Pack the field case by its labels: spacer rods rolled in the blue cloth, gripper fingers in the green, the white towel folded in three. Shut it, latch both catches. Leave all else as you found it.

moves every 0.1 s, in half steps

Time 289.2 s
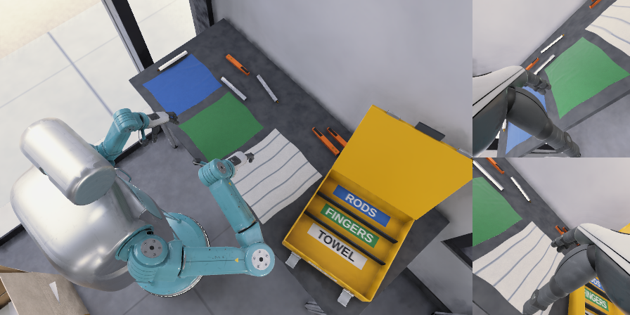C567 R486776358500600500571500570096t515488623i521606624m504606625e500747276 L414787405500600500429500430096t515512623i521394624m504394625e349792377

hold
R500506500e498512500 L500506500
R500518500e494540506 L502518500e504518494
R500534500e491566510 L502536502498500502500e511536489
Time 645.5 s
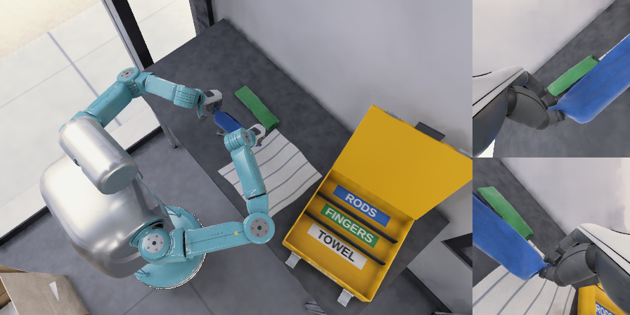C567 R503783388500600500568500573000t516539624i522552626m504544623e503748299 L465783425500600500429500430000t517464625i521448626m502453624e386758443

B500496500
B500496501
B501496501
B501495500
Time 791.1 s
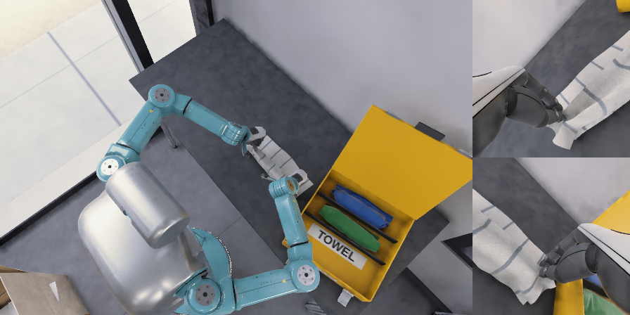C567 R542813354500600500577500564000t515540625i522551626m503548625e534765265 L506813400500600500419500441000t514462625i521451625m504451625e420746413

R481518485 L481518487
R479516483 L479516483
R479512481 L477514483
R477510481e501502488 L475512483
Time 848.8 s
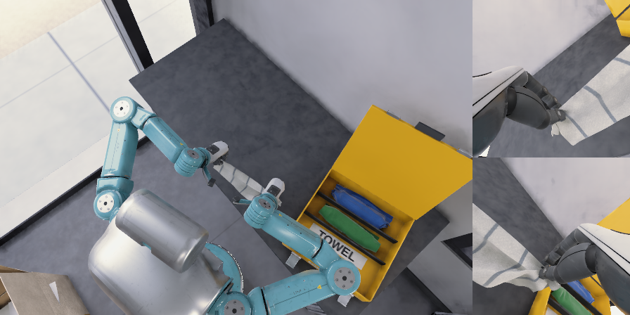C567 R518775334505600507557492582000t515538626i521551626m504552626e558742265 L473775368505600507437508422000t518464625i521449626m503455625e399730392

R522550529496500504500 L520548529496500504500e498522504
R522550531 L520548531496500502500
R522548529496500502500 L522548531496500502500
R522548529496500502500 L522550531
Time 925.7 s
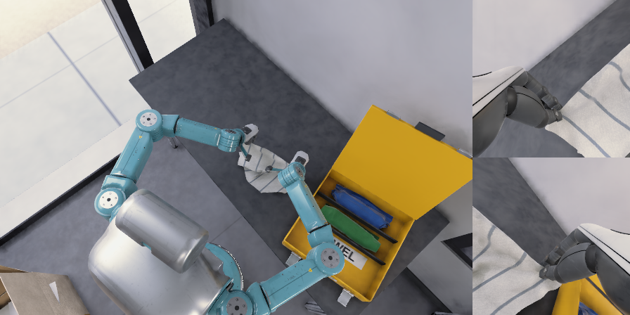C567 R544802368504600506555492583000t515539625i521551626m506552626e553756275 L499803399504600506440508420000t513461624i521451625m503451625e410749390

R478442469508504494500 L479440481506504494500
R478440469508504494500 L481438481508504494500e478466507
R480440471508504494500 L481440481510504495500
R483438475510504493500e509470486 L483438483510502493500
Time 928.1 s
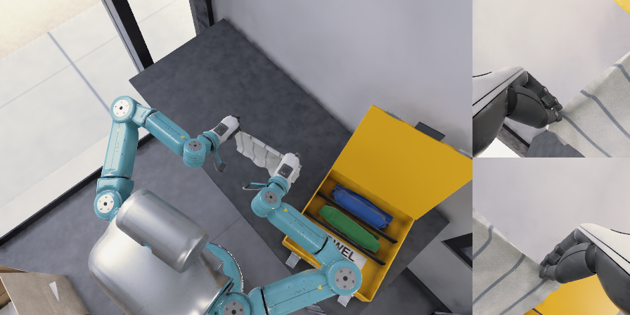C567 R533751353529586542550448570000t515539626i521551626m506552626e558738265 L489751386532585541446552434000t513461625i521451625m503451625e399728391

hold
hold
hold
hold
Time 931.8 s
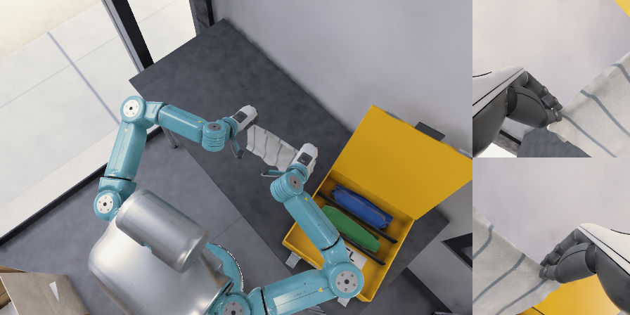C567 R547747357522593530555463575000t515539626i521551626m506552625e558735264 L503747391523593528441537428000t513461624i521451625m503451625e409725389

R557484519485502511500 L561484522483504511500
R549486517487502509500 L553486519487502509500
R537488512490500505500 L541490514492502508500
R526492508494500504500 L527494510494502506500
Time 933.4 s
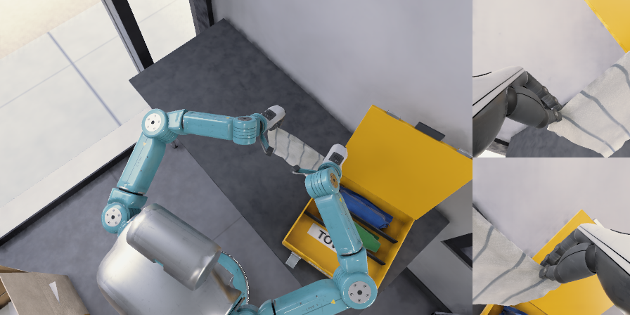C567 R566744349516597521558474577000t515539626i521551626m506552625e565732258 L523744383516597519437525426000t513461624i521452625m503451625e429722374

B489448502
B488442503
B487439503
B487437503
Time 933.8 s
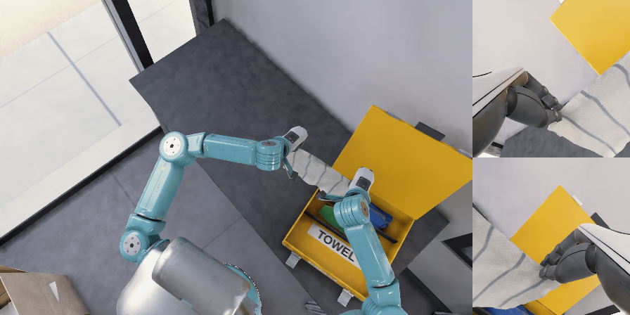C567 R580744332515597521557474578000t515539626i521551626m506552625e581732239 L538744366516597519438525426000t513461624i521452625m503451625e445722354

B487436503
L500500500 B487437504
B487440503
B488444503
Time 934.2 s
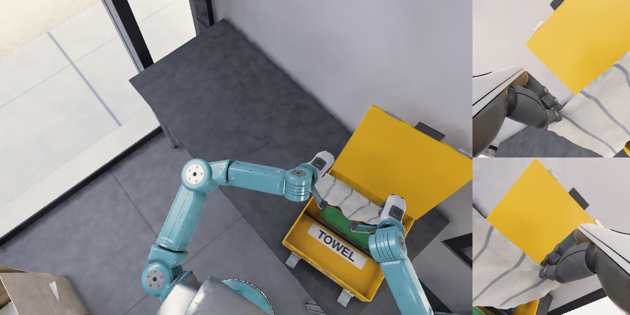C567 R600744309515597521556474578000t515539626i521551626m506552625e600732218 L557744342516597519438525425000t513461624i521452625m503451625e462722332

B489450502
B491458502
B493466502
R498500502498500500500 B495474502
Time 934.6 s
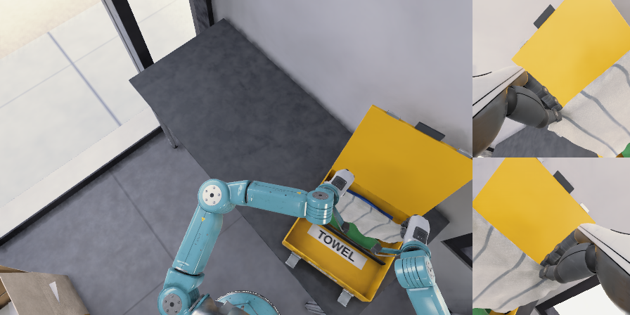C567 R612744296515597521556474579000t515539626i521551626m506552625e613732204 L568744329515597519439525425000t513461624i521452625m503451625e475722317

B497484501
hold
hold
hold
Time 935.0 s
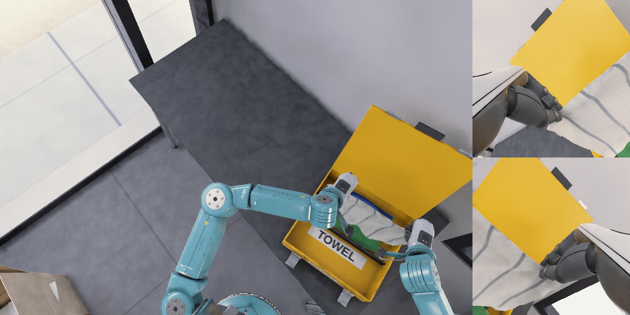C567 R613744294515597521556475579000t515539626i521551626m506552625e616732201 L570744327516597519439525425000t513461624i521452625m503451625e477722314

R500500500
hold
hold
hold
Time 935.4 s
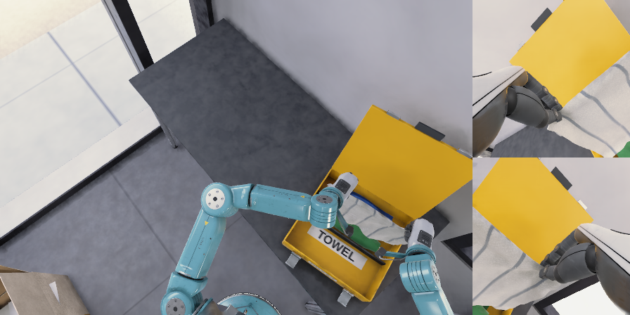C567 R613744295515597520556475579000t515539626i521551626m506552625e616732201 L570744328516597519439525425000t513461624i521452625m503451625e477722314

hold
hold
hold
hold
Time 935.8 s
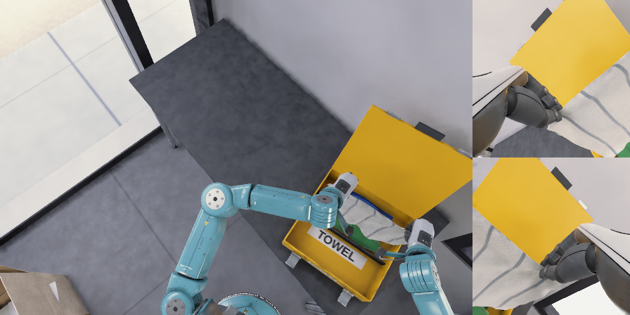C567 R613744294515597520556475579000t515539626i521551626m506552625e616732201 L570744327516597519439525425000t513461624i521452625m503451625e477722314

hold
hold
hold
hold
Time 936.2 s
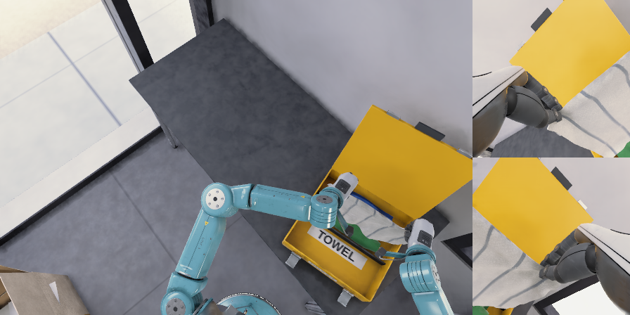C567 R613744294515597520556475579000t515539626i521551626m506552625e616732201 L570744327516597519439525425000t513461624i521452625m503451625e477722314

hold
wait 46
R502512502 L502512502
R504526504498500502500 L504524504498500502500
R506540506496500504500 L506540506496500504500
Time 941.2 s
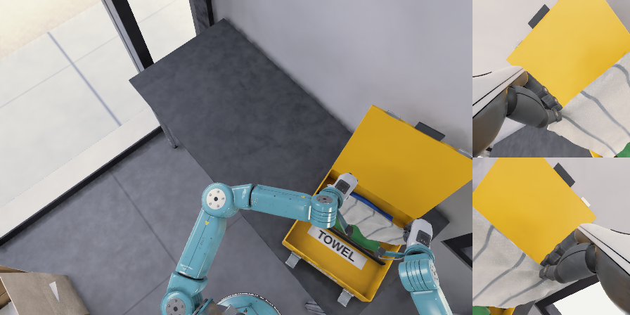C567 R614748295514597519556476579000t515539626i521551626m506552625e616733201 L570748328515597518439523424000t513461624i521452625m503451625e477724314

R508550508496500504500 L506550506496500504500
R506552506496500504500 L504552504496498502500
R500550500494500504500 L500550500496498504500
R491544487494500504500 L491544487494500504500
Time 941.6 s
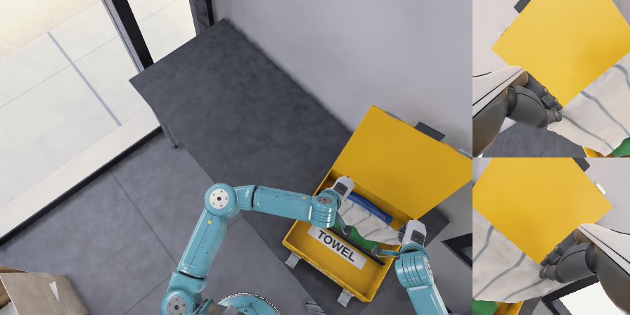C567 R614758296511598516557480580000t515539626i521551626m506552625e616738202 L571758329512598516439520423000t513461624i521452625m503451625e478729315

R483538477494500506500 L483538475494500506500
R478534469492500506500 L476532469494500506500e490506505
R474530464492500506500 L474532464492500506500e488502505
R472530462492500506500 L472530464492500506500
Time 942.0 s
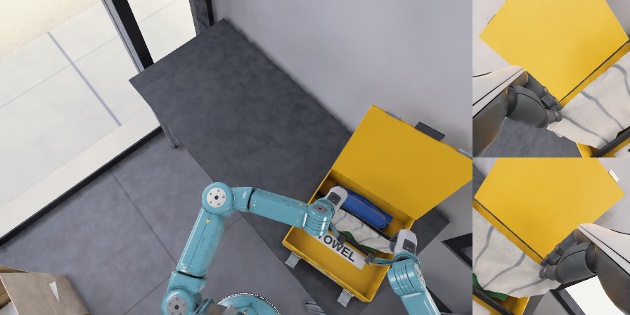C567 R609766288507599510557487581000t515539626i521551626m506552625e618741198 L565766321508599510438513422000t513461624i521452625m503451625e476731317

R472530462492500506500e507504478 L472532464492500508500
R472530462492498506500 L472532462492500508500
R474532464490500507500 L474532462492500508500
R474534464490500507500 L474532464490500507500
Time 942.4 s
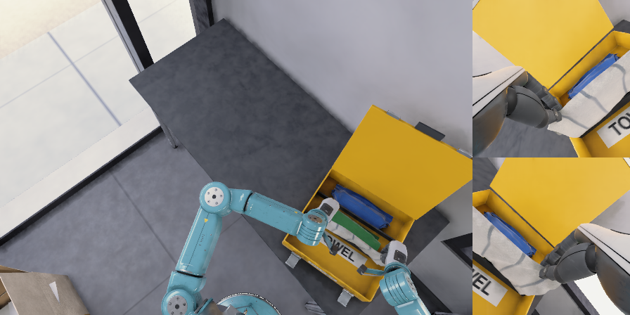C567 R603772281504600505557494582000t515539626i521551626m506552625e619743194 L560772314504600505438506422000t513461624i521452625m503451625e474734318

R476536467490500507500 L474534466490500507500
R476536467490500507500 L476536467489500509500
R476536467488500507500 L476538467489500509500
R476536467487500509500 L476536467489500509500
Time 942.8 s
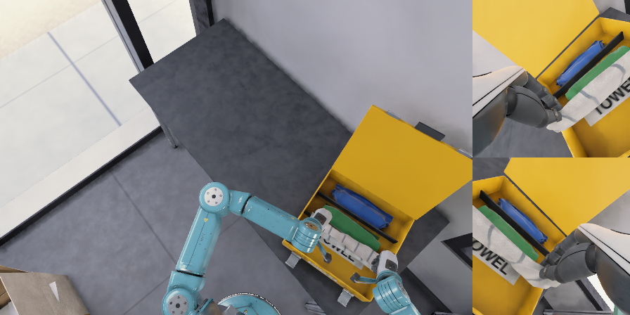C567 R598780273498600497558503582000t515539625i521551626m506552626e619746191 L554780306498600497438497422000t513461624i521452625m503451625e473738319

R476536469490500507500 L476536469489500509500
R480534471490500507500 L480534471490500507500
R481528475490500507500 L481528475492500506500
R485522481 L485522481494500506500e496504502
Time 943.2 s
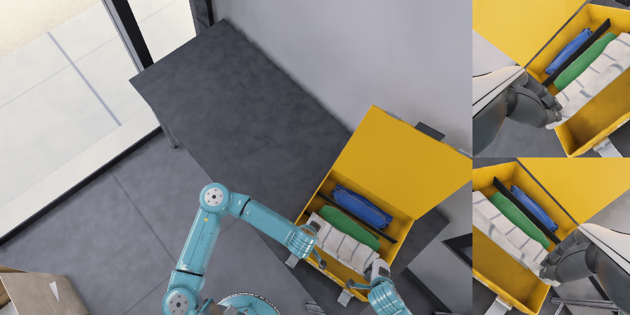C567 R593787267492599490557513581000t515539625i521551626m506552626e620749189 L549787299493599490438488422000t513461624i521452625m503451625e472741319

R491514487496500502500 L491514487
R496508494 L496506494498500502500
R498502498498500502500 L498504498
hold
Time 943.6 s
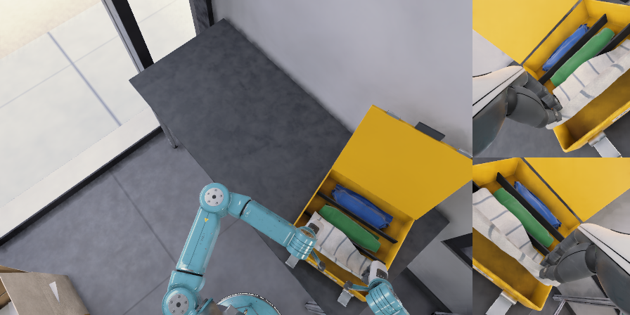C567 R591789265491599488557515581000t515539625i521551626m506552626e620750189 L548790298491599488438485423000t513461624i521452625m503451625e472742319

hold
hold
hold
hold
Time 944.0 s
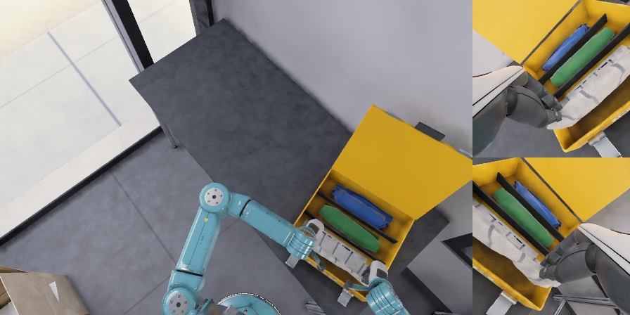C567 R591789265491599488557515581000t515539625i521551626m506552626e620750189 L548790298491599488438485423000t513461624i521452625m503451625e472742319

L500498502
hold
hold
hold
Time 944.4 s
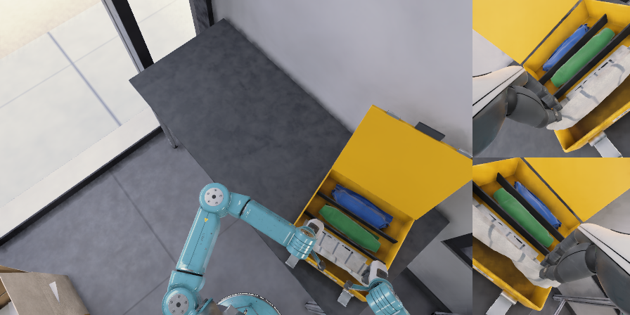C567 R591789265491599488557515581000t515539625i521551626m506552626e620750189 L548789298491599488438485423000t513461624i521452625m503451625e472742319

hold
hold
hold
hold
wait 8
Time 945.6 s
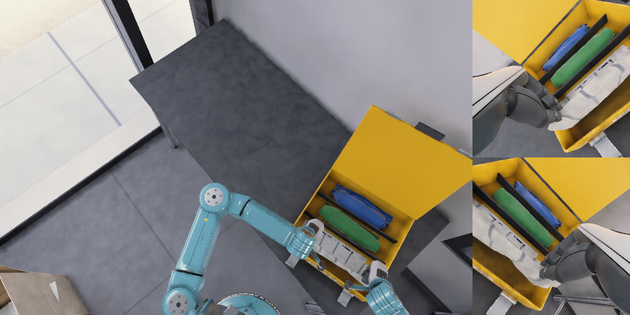C567 R591789265491599488557515581000t515539625i521551626m506552626e620750189 L548789298491599488438485423000t513461624i521452625m503450626e472742319

hold
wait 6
R498508498498500502500 L498508498498500502500
R496518496496500504500 L496518494496500504500
R496530494492500506500 L494528492492500508500
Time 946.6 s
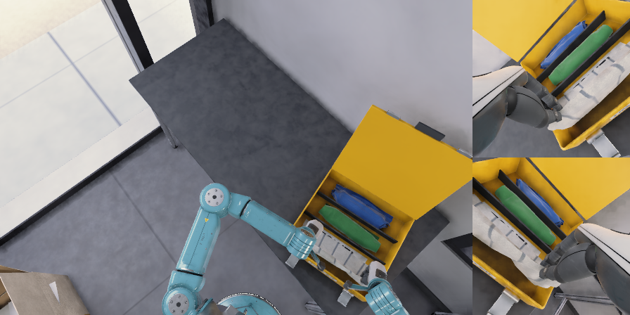C567 R591792264489598485557518580000t515539625i521551626m506552626e620750189 L547792297489598486439482423000t513461624i521452625m503450626e472743319

R494536492490500505500e500506500 L492536492489500509500
R494538492488500507500 L494538494487500509500
R498538496487500509500 L498538496487500509500
R502538502485500509500 L502538502487500509500
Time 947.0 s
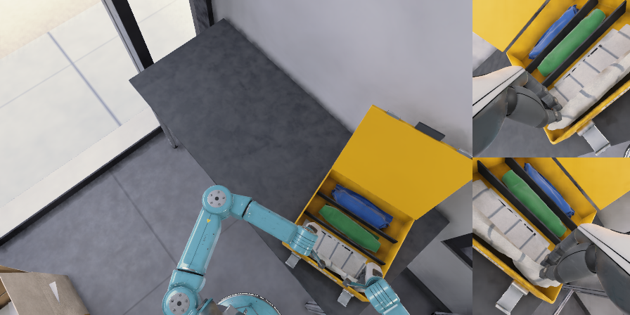C567 R590799263484596478556527578000t515539625i521551626m506552626e619753190 L546799296483596478440472425000t513461624i521452625m503450626e473747319

R506538508485498511500 L506538508485500511500
R509534513485500511500 L507534510485500511500
R509530511487500509500 L507530510487500509500
R508522508490500505500 L507522510492500508500
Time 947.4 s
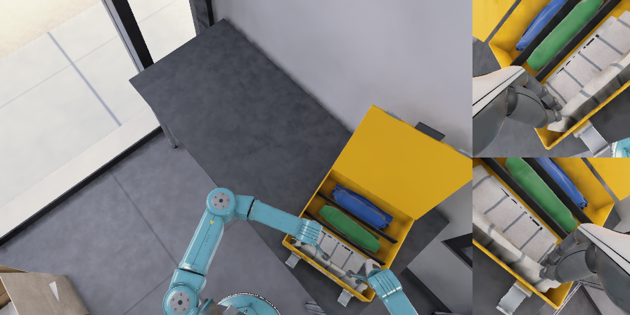C567 R591807265476591466552541575000t515539625i521551626m506552626e618756194 L547807297474591468443459429000t512461624i521452625m503450626e475751317

R506516506494500504500 L504516506494500506500
L502508502
R500502500
R500500500500500500500
R500500500
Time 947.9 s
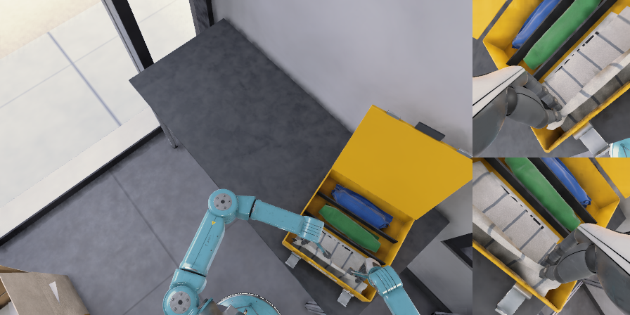C567 R592808265475590465552543574000t515539625i521551626m506552626e617757195 L548808298473590466444456430000t512461624i521452625m503450626e476752317

L500500502
hold
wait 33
R504506504 L502506504
R506512508 L506512508
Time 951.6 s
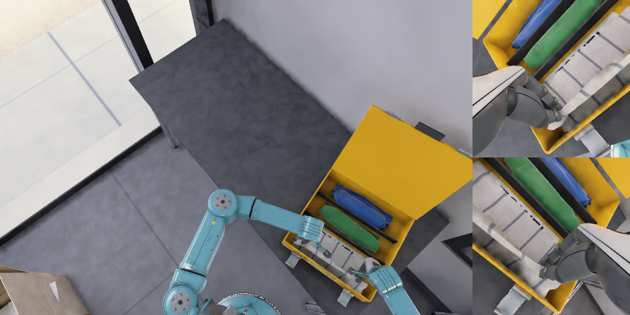C567 R592809266475590465552543574000t515539625i521551626m506552626e617757196 L548809298473590466444456430000t512461624i521452625m503450626e476753317

R509520513 L509520515
R513526517 L513526519
R515526519 L515526519502500498500
R515524519502500498500 L515526521504500496500
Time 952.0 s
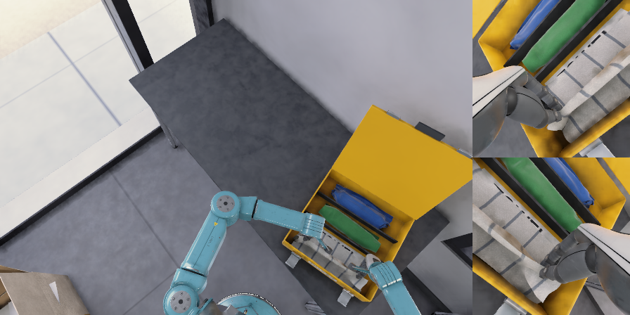C567 R595814269475590465552543574000t515539625i521551626m506552626e616759198 L551814302473590467444457429000t512461624i521452625m503450626e478755316

R513522519506500496500 L515522521506500496500e506502496
R513520519508500494500 L515520523506500494500
R515518517508500492500 L517518523508500492500
R513518517510500493500 L515518521511500491500
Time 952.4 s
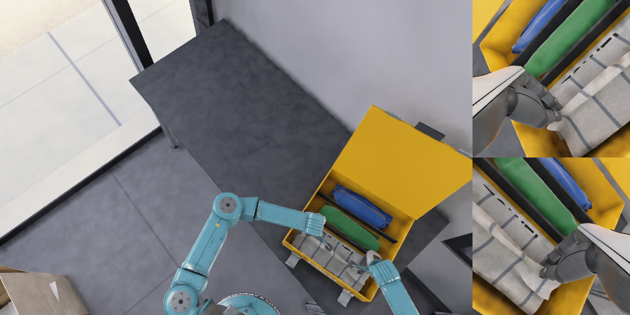C567 R598819274479593470553537576000t515539625i521551626m506552626e615761199 L555819307477593472442464427000t512461624i521452625m503450626e479756315

R513514517515500491500 L515514519515500489500
R511510513519500487500 L511510517517500487500
R509508511519500487500 L509508515517500487500
R506506508517500489500 L507506512517500487500
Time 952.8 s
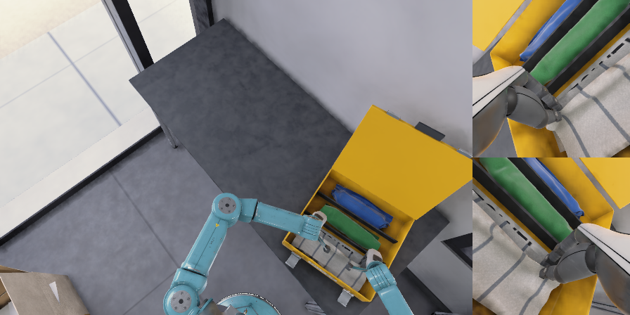C567 R600821277487598482556522580000t515539625i521551626m506552626e615763196 L558821311486598483439478424000t512461624i521452625m503450626e478758315

R506504506513500491500 L507504510513500489500
R504504504508500492500 L504502506508500492500
R502502502506500496500
hold
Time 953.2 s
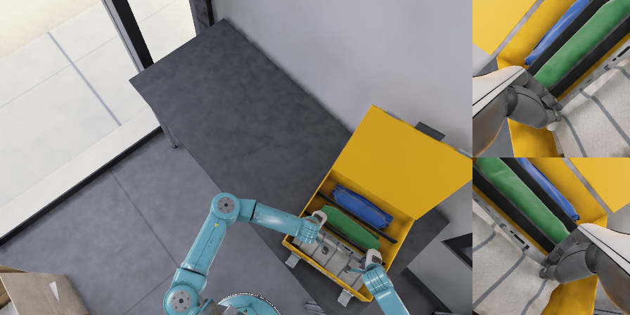C567 R601822278492599488557515581000t515539625i521551626m506552626e616764195 L559822312491599488438485423000t512461624i521452625m503450626e477759315

L500500500
hold
hold
hold
Rt504532484i497478489m498489494 Lt506470486i498519490m502510494
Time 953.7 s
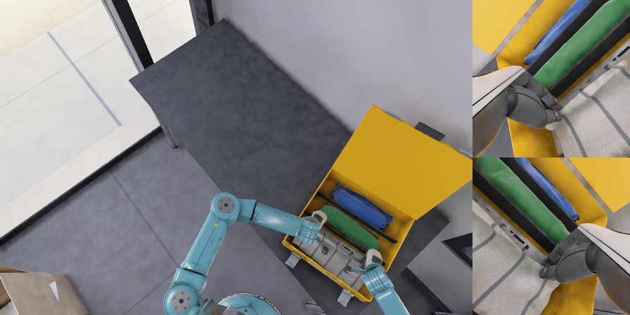C567 R601822278492599488557515581000t515539625i521551626m506552626e616764194 L559822312491599488438485423000t512461624i521452625m503450626e477759315

Rt503521491i499488495m498495497 Lt505481492i499509495m502503496
Rt501502497i500504499m499506499 Lt503499498i500493500m501492499
Rt501491499i499512500m501512500 Lt503510500i500486501m500488500
Rt501489499i499516500m500513500 Lt503512500i499485500m500487500
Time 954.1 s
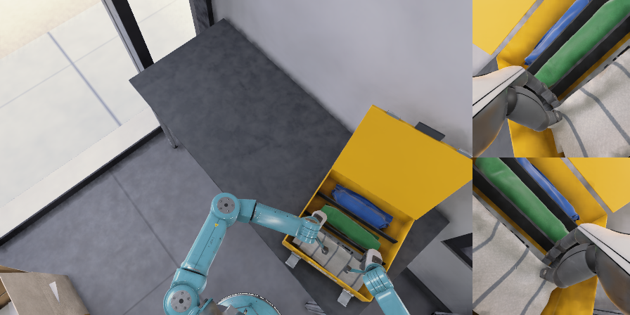C567 R601822278492599488557515581008t515536624i521557625m504560625e616764194 L559822313491599488438485423007t515464624i521442625m504441625e477759315

Rt501489501i499513500 Lt501511501i500488500
Rt500495500i500505500m500503500 Lt500504501i500495500m500496500
Rt500499500 Li500499500
Ri500498500m500499500 Li500501500m500497501
hold
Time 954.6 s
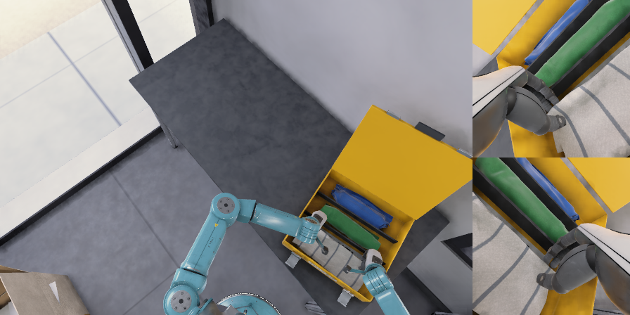C567 R601822278492599488557515581021t515529624i521565625m504565625e616764194 L558821312491599488438485423020t515471625i521435625m504437624e476759315

hold
Lm500496502
hold
Lm500495502
hold
L502502502
hold
Lm500495501
hold
L502502502500500500500
Lm500494501
R500490500e504488502 L502492500
R500478500 L502480500m500493502
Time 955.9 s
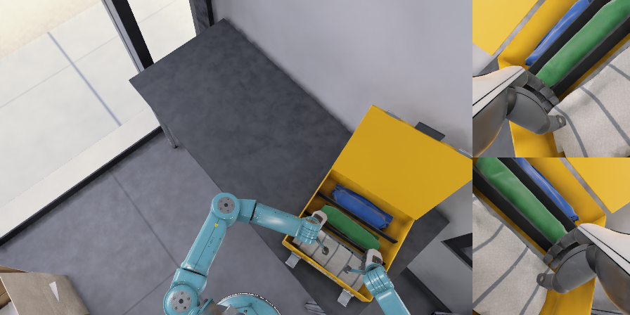C567 R601820278492599488557515581021t515529624i521564625m504564625e616763195 L559820312491599488439485423021t515471625i521435625m504434626e477758316

R498462498 L498462498
R498448494 L494448494m500501500e498470506
R497444488 L489444489m500504499e494464508
R495444482 L483446487
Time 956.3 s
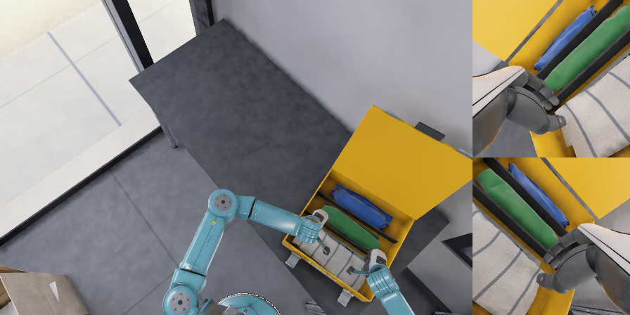C567 R601811277492599488557514581021t515529624i521564625m504564625e617758194 L557811311491599489438485423022t515471625i521435625m504433626e475753317

R491446477498500502500 L479446483m500503499
R491446475 L477446481
R492448473 L475448481
R494448474 L475448481
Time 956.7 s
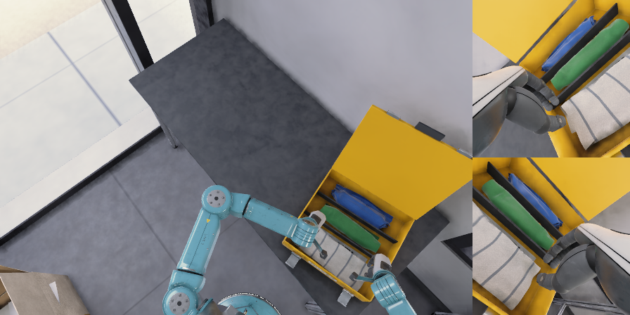C567 R599798271491599488557515581021t515529624i521564625m504564625e619754190 L552798307491599489438486423021t515471625i521435625m504435625e472747319

R493452476 L477452483
R493458480 L479458485
R495466484 L485466489e494476502
R497476490 L488476491
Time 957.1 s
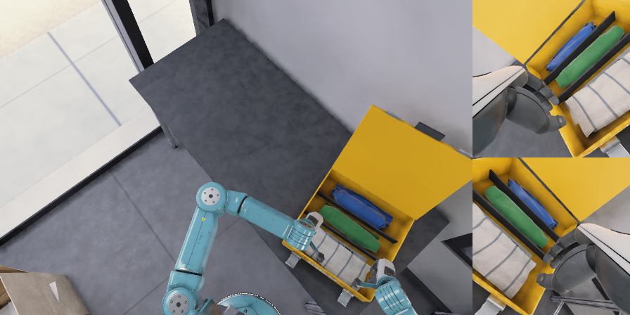C567 R597789266491599488557515581021t515529624i521564625m504564625e620750187 L548789304491599489438486423021t515471625i521435625m504435625e469742320

R498486494 L494486494
hold
L500500500
hold
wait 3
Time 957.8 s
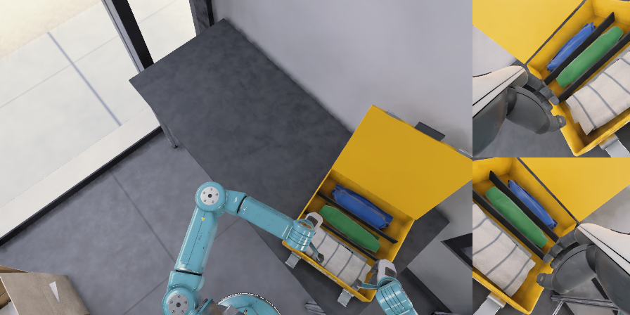C567 R597788266491599487557516581021t515529624i521564625m504564625e620749187 L547788303491599488438485423021t515471625i521435625m504435625e469741320

R498500502
hold
hold
R504484508504500498500t500498500i500503500m500502500 L494498502502508500500t500501499i500499500m500499500
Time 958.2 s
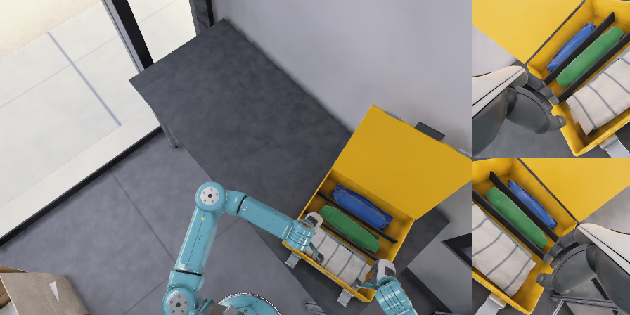C567 R597788266491599487557516581021t515529624i521564625m504564625e620749187 L547788303491599488438485423021t515471625i521435625m504435625e469741320

R507464518508500494500t500493500i500508500m500508500e500480508 L486498505502516498500t500506499i500494500m500493500
R510444531510498493500t500487500i500513500m500513500e499472514 L477498511502524496500t500512500i500488500m500488500
R512432541515498491500t500488500i500512500m500512500e497470520 L471498514502530496500t500513500i500487500m500487500
R514424543517498489500i500508500 L471498514502532496500
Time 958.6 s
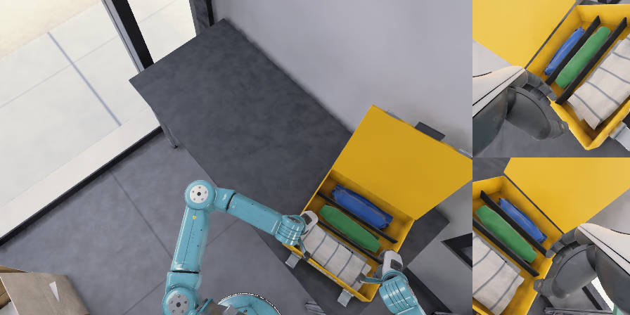C567 R600775274497600497556504582046t515517624i521577625m504577625e620744190 L542788306491599492424488436044t515482624i521423625m504423625e461742321

R514422543517498489500 L469498514502534496500t500505500
R514424543515498489500 L469498514502534496500
R512424543515498489500 L469498514500534496500
R514424543517498489500 L469498514502534496500
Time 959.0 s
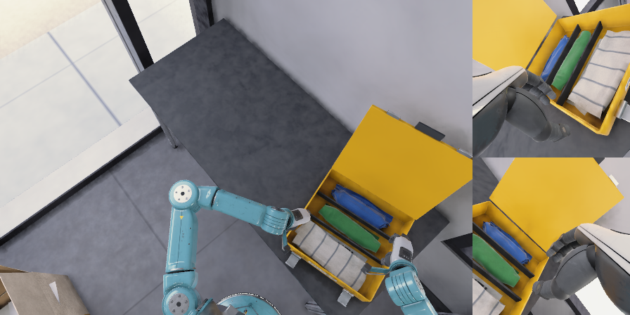C567 R603758284505600508555490583049t515515624i521579625m504579625e618738196 L535787309493600496410492458050t515486624i521421625m504421625e448743322

R516424543517498489500 L469496514502532496500
R514426543517498489500 L469498512502532498500
R513428545517498491500 L469500512502534498500
R515436549515498491500e485468525 L473502510500536496500
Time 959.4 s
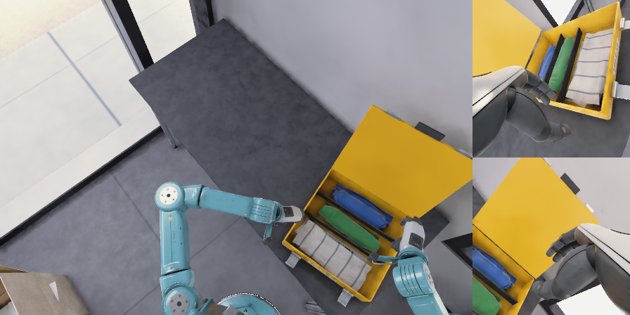C567 R606744292512598518553478582049t515515624i521579625m504579625e615732202 L530787312494600499403494478050t515486624i521421625m504421625e437744321

R517444553513498491500 L477504511498536496500
R517450555512496493500 L479508509500536498500
R517454555510496495500 L479510509500536498500
R517456557510498495500 L481510509498536498500
